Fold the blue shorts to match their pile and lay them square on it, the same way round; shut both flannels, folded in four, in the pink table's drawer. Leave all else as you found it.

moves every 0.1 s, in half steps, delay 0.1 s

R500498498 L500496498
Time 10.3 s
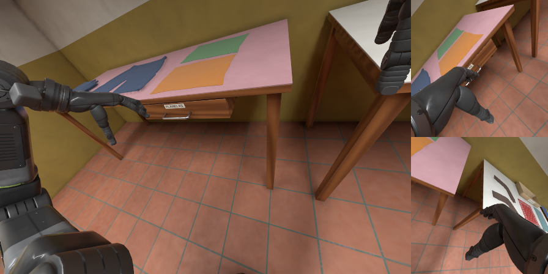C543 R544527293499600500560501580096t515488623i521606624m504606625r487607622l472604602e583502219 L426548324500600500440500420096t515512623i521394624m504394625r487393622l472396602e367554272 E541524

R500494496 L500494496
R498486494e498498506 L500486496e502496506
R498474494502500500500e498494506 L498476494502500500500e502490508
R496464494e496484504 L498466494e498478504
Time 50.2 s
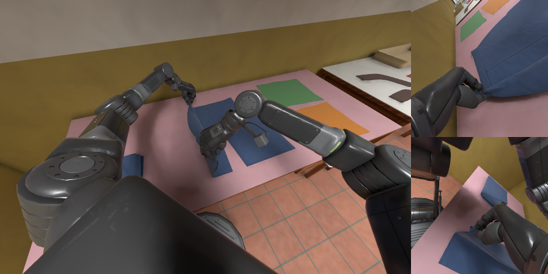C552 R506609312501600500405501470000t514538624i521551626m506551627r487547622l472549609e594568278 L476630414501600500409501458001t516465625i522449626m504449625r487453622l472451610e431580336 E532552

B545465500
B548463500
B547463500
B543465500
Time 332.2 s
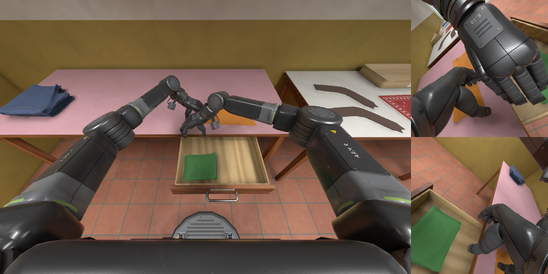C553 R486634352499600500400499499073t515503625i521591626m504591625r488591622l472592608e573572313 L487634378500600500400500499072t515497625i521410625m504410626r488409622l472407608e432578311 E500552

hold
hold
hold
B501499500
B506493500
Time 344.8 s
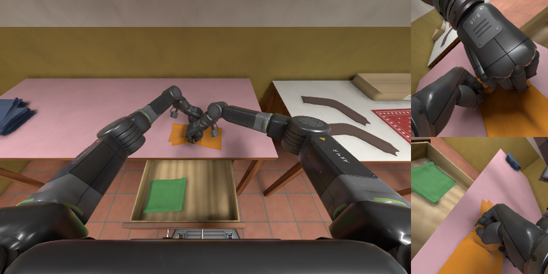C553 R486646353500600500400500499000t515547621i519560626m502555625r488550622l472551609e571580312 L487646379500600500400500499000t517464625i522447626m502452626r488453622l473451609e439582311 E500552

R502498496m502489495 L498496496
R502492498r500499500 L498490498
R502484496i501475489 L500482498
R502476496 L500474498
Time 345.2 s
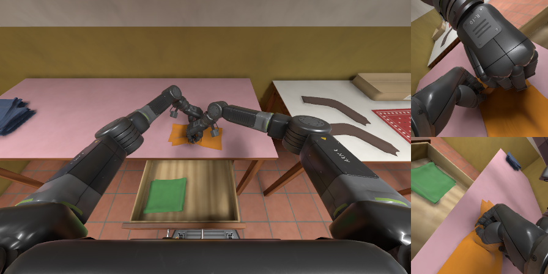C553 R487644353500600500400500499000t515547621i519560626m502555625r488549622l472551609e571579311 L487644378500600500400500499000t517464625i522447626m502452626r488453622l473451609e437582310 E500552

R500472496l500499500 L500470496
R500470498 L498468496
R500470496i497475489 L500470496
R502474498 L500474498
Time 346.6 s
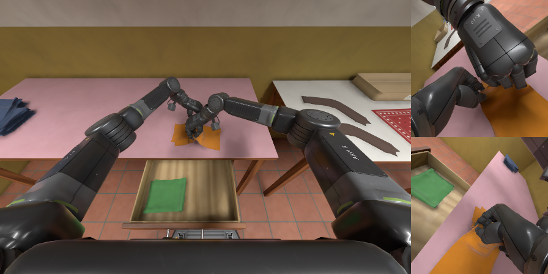C553 R487635352500600500400500499000t515547621i521560627m502555625r488549622l472551609e573574312 L486635378500600500400500499000t517464625i522447626m502452626r488453622l473451609e432579311 E500552

R500476496t504526485 L500474496
R502468498 L500468498
R502460498e502476506 L500462498502502500500
R500458498e502474506 L500460496
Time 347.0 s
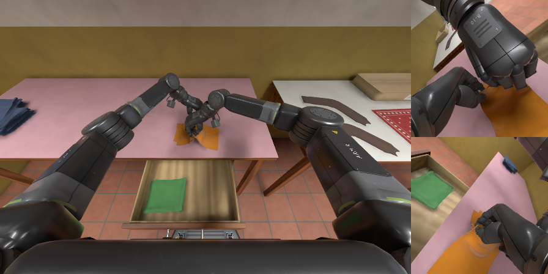C553 R487629352500600500400500499000t515548621i521560627m502555625r488549622l472551609e574572313 L487629378500600500400500499000t517464625i522447626m502452626r488453622l473451609e431577311 E500552

R500456496m502489494e502474506 L500456496
R500456496 L502456496
R502454496 L502454496
R502456496m503489495 L500456496
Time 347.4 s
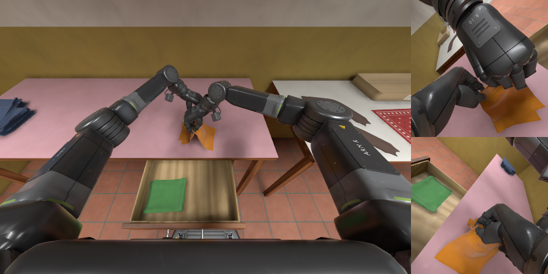C553 R487620352500600500400500499000t515548621i521560627m502555625r488549622l472551609e575567314 L487620378500600501400500499000t517464625i522447626m502452626r488453622l473451609e429574312 E500552

R500456496 L500456496
R500456496 L500456496
R500456494m501488494 L500456494e494476504
R500456492 L500456492e492476504
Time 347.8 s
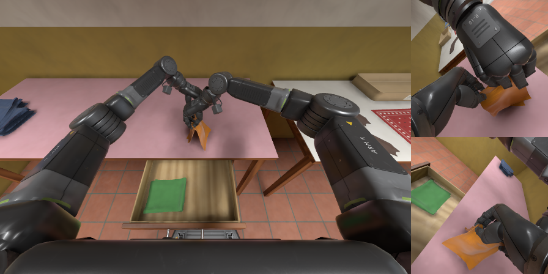C553 R487611352500600500400500499000t516548621i521560627m503555626r488549622l472551609e576563314 L487611377500600501400500499000t517464625i522447626m502452626r488453622l473451609e427570312 E500552

R499458488 L500456490
R499458486 L499458488
R499460486 L499460486
R501466486 L499466488
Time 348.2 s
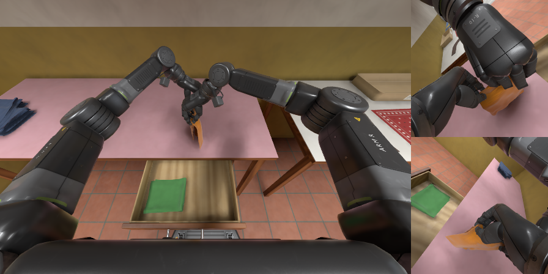C553 R487604350500600500400500499000t516548621i521560627m503555626r488549622l472551609e577559314 L487604375500600501400500499000t517464625i522447626m502452626r488453622l473451609e424567312 E500552

R502472490 L500472490
R502480492e504482500 L500480492
Re502488500
hold
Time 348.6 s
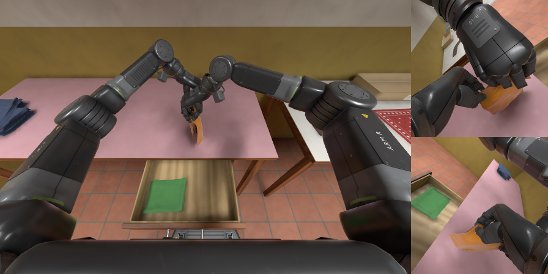C553 R487600349500600500400500499000t516548621i521560627m503555626r488549622l472551609e578555314 L487600374500600501400500499000t517464625i522447626m502452626r488453622l473451609e423565312 E500552

R500498496
hold
hold
hold
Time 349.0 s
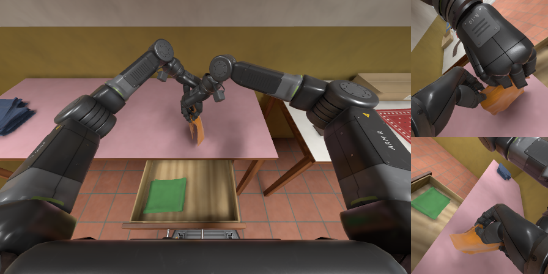C553 R487600349500600500400500499000t516548621i521560627m503555626r488549622l472551609e578555314 L487600374500600500400500499000t517464625i522447626m502452626r488453622l473451609e423565312 E500552

hold
R500498498
hold
hold
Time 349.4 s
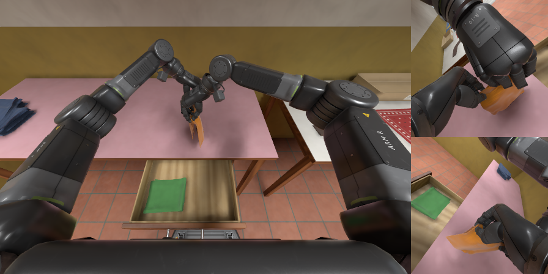C553 R487600349500600500400500499000t516548621i521560627m503555626r488549622l472551609e578555314 L487600374500600500400500499000t517464625i522447626m502452626r488453622l473451609e423566312 E500552

hold
hold
hold
hold
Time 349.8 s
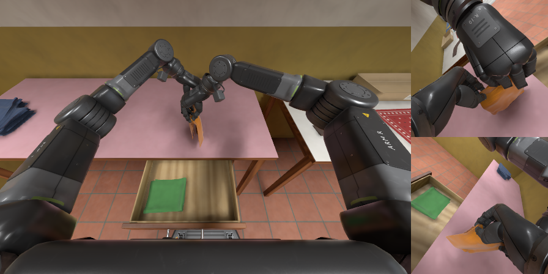C553 R487600349500600500400500499000t516548621i521560627m503555626r488549622l472551609e578555314 L487600374500600500400500499000t517464625i522447626m502452626r488453622l473451609e423566312 E500552

hold
hold
hold
hold
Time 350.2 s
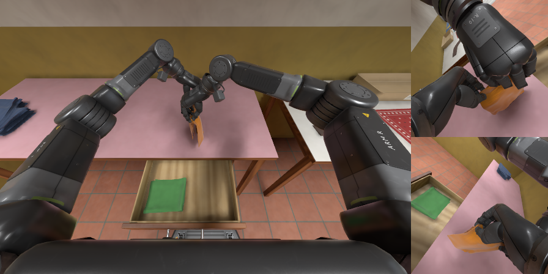C553 R487600349500600500400500499000t516548621i521560627m503555626r488549622l472551609e578555314 L487600374500600500400500499000t517464625i522447626m502452626r488453622l473451609e423566312 E500552

hold
hold
hold
hold
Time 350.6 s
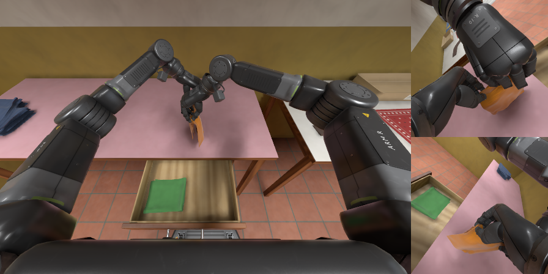C553 R487600349500600500400500499000t516548621i521560627m503555626r488549622l472551609e578555314 L487600374500600500400500499000t517464625i522447626m502452626r488453622l473451609e423566312 E500552

hold
hold
hold
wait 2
B493500500
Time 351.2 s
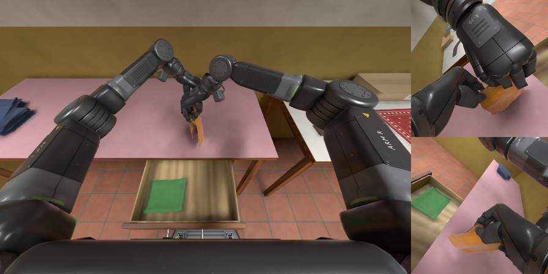C553 R487600349500600500400500499000t516548621i521560627m503555626r488549622l472551609e578555314 L487600374500600500400500499000t517464625i522447626m502452626r488453622l473451609e423566312 E500552

B480499500
B464498501
B453498501
B448498501
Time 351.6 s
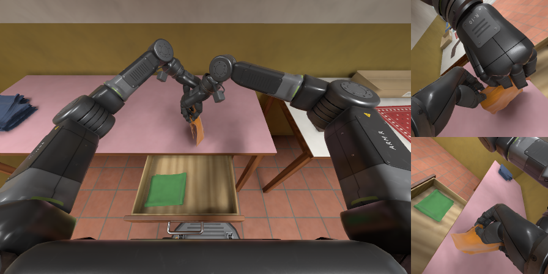C553 R487600347500600500400500499000t516548621i521560627m503555626r488549622l472551609e579555316 L487600372500600501400500499000t517464625i522447626m502452626r488453622l473451609e422566314 E500552

B448498501
B455499501
B468499500
B485499500
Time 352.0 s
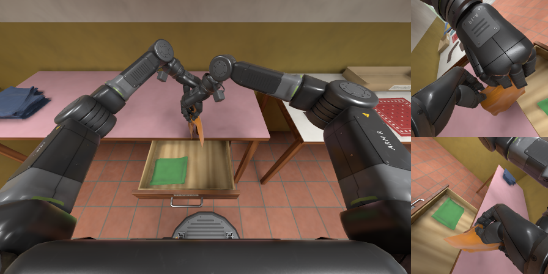C552 R487600350500600500400500499000t516548621i521560627m503555626r488549622l472551609e578556317 L487600375500600501400500499000t517464625i522447626m502452626r488453622l473451609e424566315 E500552

hold
hold
hold
hold
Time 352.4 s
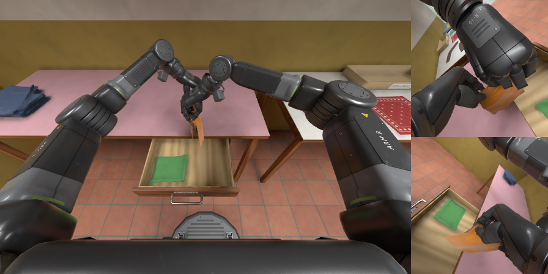C553 R487601349500600499400500499000t516548621i521560627m503555626r488549622l472551609e578556313 L487601374500600500400500499000t517464625i522447626m502452626r488453622l473451609e424565311 E500552

hold
hold
hold
hold
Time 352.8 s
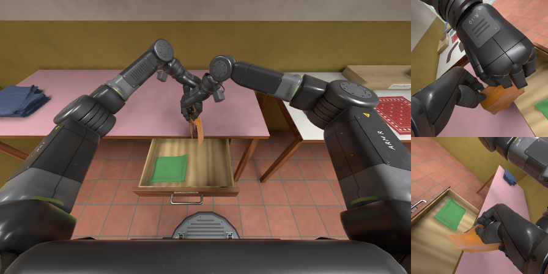C553 R487600349500600500400500499000t516548621i521560627m503555626r488549622l472551609e578555315 L487600374500600501400500499000t517464625i522447626m502452626r488453622l473451609e423566313 E500552

hold
hold
hold
hold
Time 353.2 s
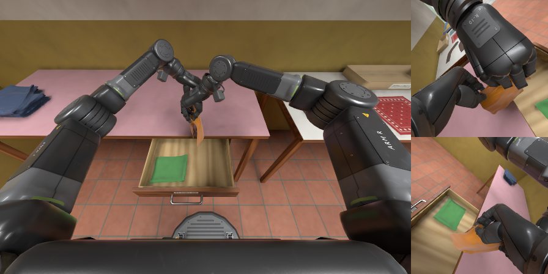C553 R487600349500600500400500499000t516548621i521560627m503555626r488549622l472551609e578555314 L487600374500600500400500499000t517464625i522447626m502452626r488453622l473451609e423565312 E500552

hold
hold
hold
hold
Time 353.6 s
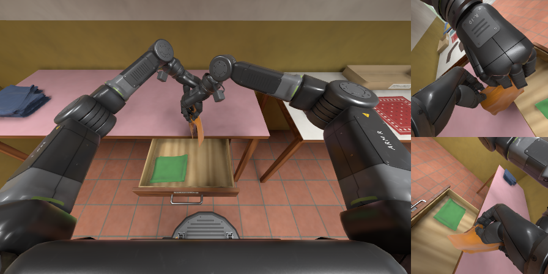C553 R487600349500600500400500499000t516548621i521560627m503555626r488549622l472551609e578555314 L487600374500600500400500499000t517464625i522447626m502452626r488453622l473451609e423566312 E500552

hold
hold
hold
hold
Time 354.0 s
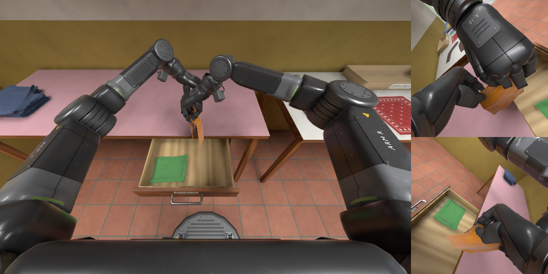C553 R487600349500600500400500499000t516548621i521560627m503555626r488549622l472551609e578555314 L487600374500600500400500499000t517464625i522447626m502452626r488453622l473451609e423566312 E500552

hold
R504498490 L504498490
R509498482 L509498482
R515498469 L515500469
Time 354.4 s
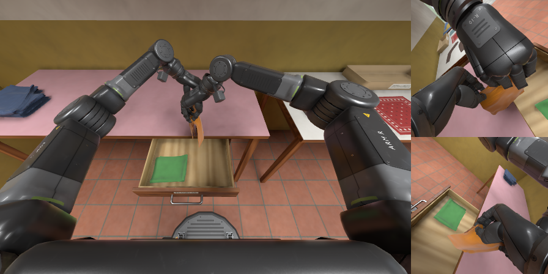C553 R488600347500600500400500499000t516548621i521560627m503555626r488549622l472551609e580555314 L488600372500600501400500499000t517464625i522447626m502452626r488453622l473451609e422566312 E500552

R520500461 L522500461
R524500455 L526500455
R528502451 L530500451
R530502451 L532502450
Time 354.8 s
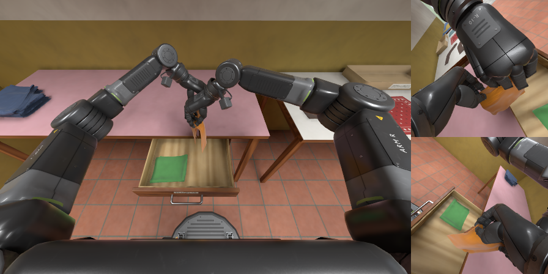C553 R492601339500600500400500499000t516548621i521560627m503555626r488549622l472551609e587556311 L493601365500600501400500499000t517464625i522447626m502452626r488453622l473451609e419569310 E500552

R530502453 L532502452
R530502455e539496478 L530502455
R530504455500500500500e541496476 L530504457
R530506459e539498476 L530506459
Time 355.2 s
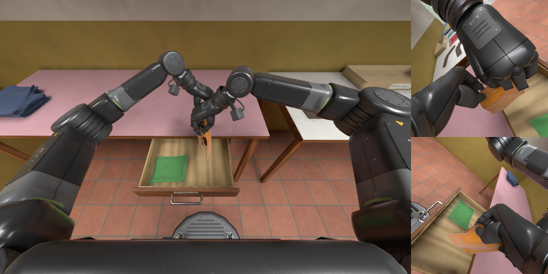C553 R499602331500600500400500499000t516548621i521560627m503555626r488549622l472551609e596556307 L499602356500600501400500499000t517464625i522447626m502452626r488453622l473451609e418571310 E500552

R530510461 L532508460498500500500
R532512460 L534512460
R536518460 L536518462e510506500
R538526462 L538526460
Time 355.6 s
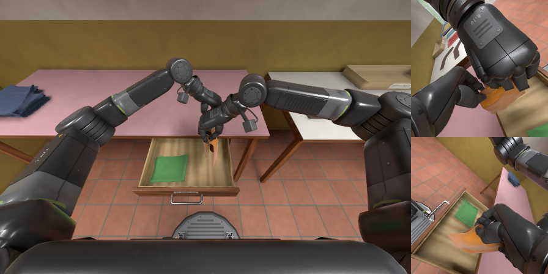C553 R506605323500600500400500499000t516548621i521560627m503555626r488549622l472551609e604556302 L507605349500600500400500499000t517464625i522447626m502452626r488453622l473451609e420573310 E500552

R536530464 L536530464
R535538468 L534538466
R529540475 L529540477
R523542483 L521542483
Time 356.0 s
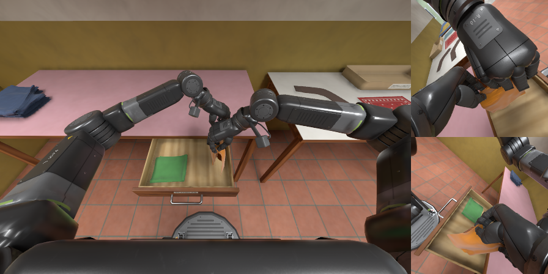C553 R514614318500600500400500499000t516548621i521560627m503555626r488549622l472551609e610560296 L515614343500600500400500499000t517464625i522447626m502452626r488453622l473451609e423577310 E500552

R516544491 L516544491
R510550496 L510548498
R508552498 L508554498
R510552498 L510552498
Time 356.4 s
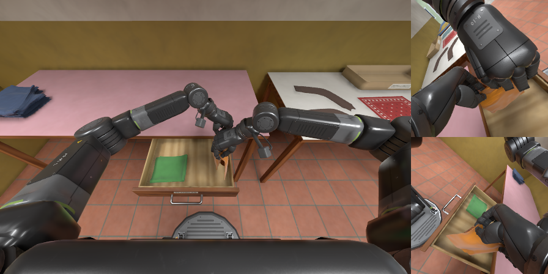C553 R516623317500600500400500499000t516548621i521560627m503555626r488549622l472551609e612565294 L517623343500600500400500499000t517464625i522447626m502452626r488453622l473451609e426582309 E500552

R516548497e506516490 L514548497
R522540497 L520538497
R526532497 L524532497
R522522497 L524522497502500500500
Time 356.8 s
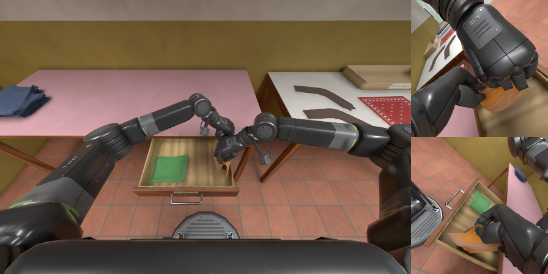C553 R521632317500600500400500499000t516548621i521560627m503555626r488549622l472551609e614568291 L522632343500600500400500499000t517464625i522447626m502452626r488453622l473451609e430586308 E500552

R516514497 L518516497
R508506498
hold
hold
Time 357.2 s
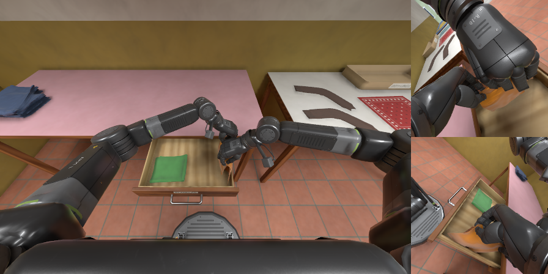C553 R523634317500600500400500499000t516548621i521560627m503555626r488549622l472551609e615569289 L524634342500600500400500499000t517464625i522447626m502452626r488453622l473451609e432587308 E500552

hold
hold
hold
hold
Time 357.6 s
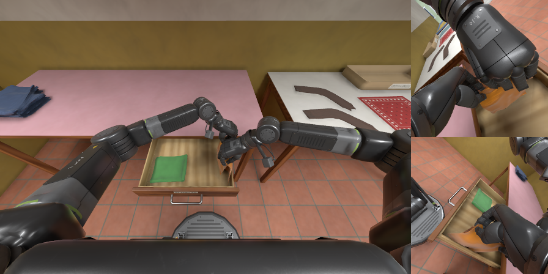C553 R523634317500600500400500499000t516548621i521560627m503555626r488549622l472551609e616569289 L524633343500600500400500499000t517464625i522447626m502452626r488453622l473451609e432587308 E500552

R496498498
hold
hold
hold
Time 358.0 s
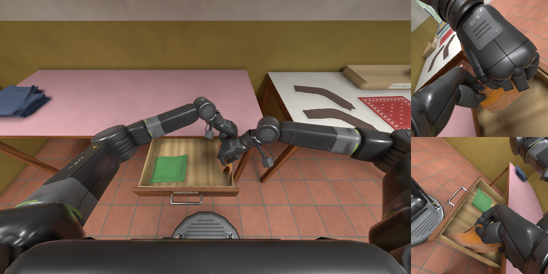C553 R523634317500600500400500499000t516548621i521560627m503555626r488549622l472551609e615569289 L524633343500600500400500499000t517464625i522447626m502452626r488453622l473451609e432587308 E500552

hold
L498498500
hold
hold
L498496498
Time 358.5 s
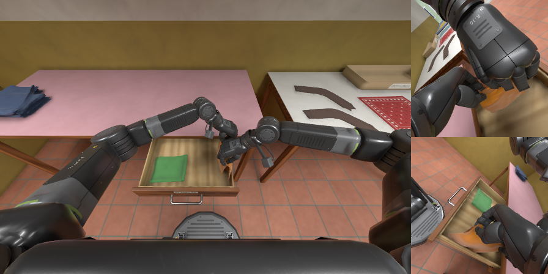C553 R523634317500600500400500499000t516548621i521560627m503555626r488549622l472551609e615569289 L524633343500600500400500499000t517464625i522447626m502452626r488453622l473451609e432587308 E500552

hold
hold
hold
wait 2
R498502498 L498504498
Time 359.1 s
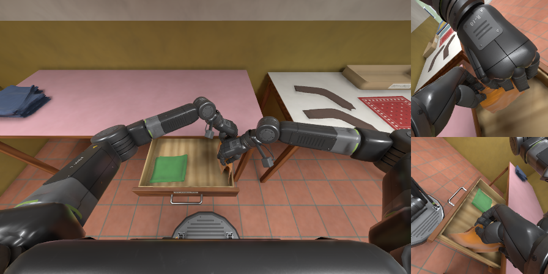C553 R523634317500600500400500499000t516548621i521560627m503555626r488549622l472551609e615569289 L524633343500600500400500499000t517464625i522447626m502452626r488453622l473451609e432587308 E500552

R498506498500500498500 L496510500500500498500
R498512498500500496500 L496518500500500496500
R496516498500500496500 L494520500500500494500
R492520498500502494500 L492524500500500494500
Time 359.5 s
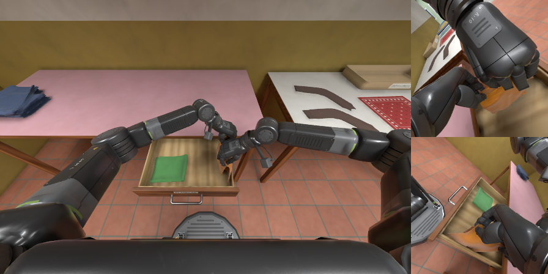C553 R523636317502600500400502499000t516548621i521560627m503555626r488549622l472551609e614570290 L523637343502600500400502499000t517464625i522447626m502452626r488453622l473451609e431589307 E500552

R488520499500502492500 L488526501500500492500
R480518499500500490500 L478524499500500490500e475516487
R470516499501500488500 L470520499499500488500
R464514500502500490500 L466516500500500490500
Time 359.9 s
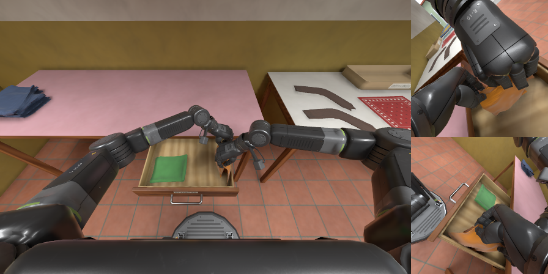C553 R519641317508600500400508499000t516548621i521560627m503555626r488549622l472551609e609571295 L520642343508600500400508499000t517464625i522447626m502452626r488453622l473451609e427593304 E500552

R464512500500500490500 L466514500500500490500
R466510500500500492500 L466510500500500490500
R466508500500500492500 L466508500500500492500
R466508500500500492500e463500530 L464508502500500492500
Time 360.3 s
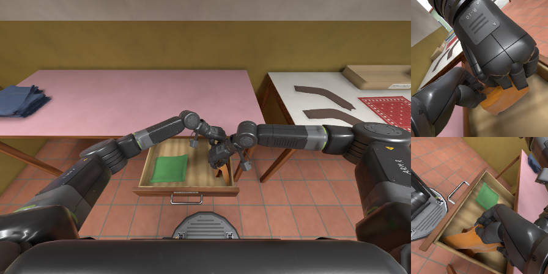C553 R513643317514599500401514499000t516548621i521560627m503555626r488549622l472551609e602573300 L514645343515599500401515499000t517464625i522447627m502452626r488453622l473451609e421596300 E500552

R466508500502500492500 L464510500500500492500
R464508500502500492500 L464508502500500492500
R464510500500500492500 L466508500500500492500
R466512500500500492500 L466510500500500492500
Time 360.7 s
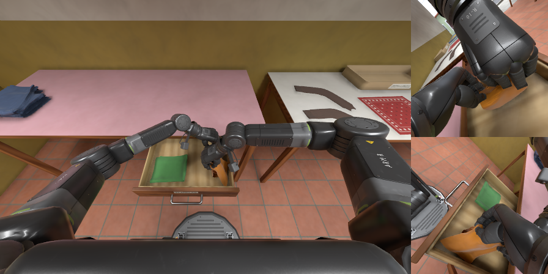C553 R506645317520598500402520499000t516548621i521560627m503555626r488549622l472551609e594574305 L507647343520598500402520499000t517463625i522447627m502452626r488453622l473451609e415599295 E500552

R468512500500500494500 L468512500500500494500
R468514498500500494500 L468512502500500494500
R468514500500500494500 L470512501500500494500
R468516500502500494500 L468514500500500494500
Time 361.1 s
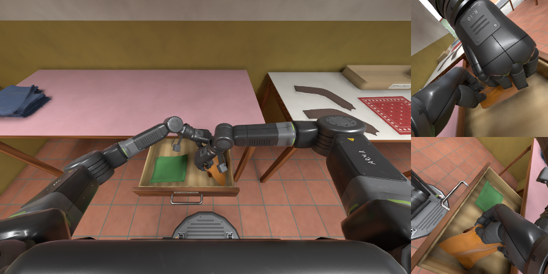C553 R500648317525597500403525499000t516548621i521560627m503555626r488549622l472551609e586576308 L501649343525597500403525499000t517463625i522446627m502452626r488453622l473451609e411601292 E500552

R470516499502500494500 L468514500500500494500
R472518499500500494500 L470516499500500494500
R472518499500500494500 L472518501500500494500
R474518499500500494500 L474518501500500494500
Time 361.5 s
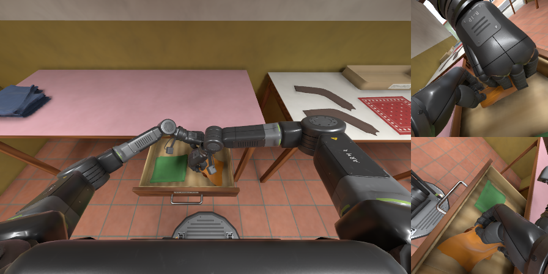C553 R494652317529596500404529499000t516548621i521560627m503555626r488549622l472551609e577578311 L495653343529596500404529499000t517463625i522446627m502452626r488453622l473451609e408603288 E500552

R474520499 L476518499
R476522499500500496500 L476520499500500496500
R476524499502500496500 L476522499502500496500
R478522499502500496500 L478524499500500496500e494506490
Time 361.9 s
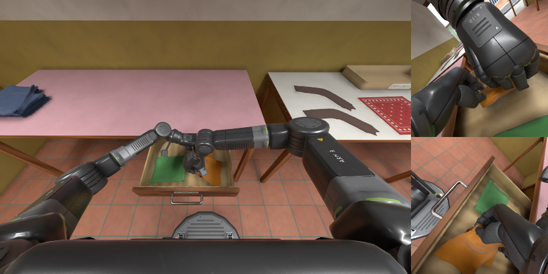C553 R489657317532595500405532499000t516548621i521560627m503555626r488549622l472551609e570581311 L490657342532595500405532499000t517463625i522446627m502452626r488453622l473451609e407605285 E500552

R478524499500500496500 L478524501500500496500e496504492
R480526499500500496500 L480524501500500496500
R480526499500500496500 L480524499500500496500
R482522497502500496500 L482524499500500496500
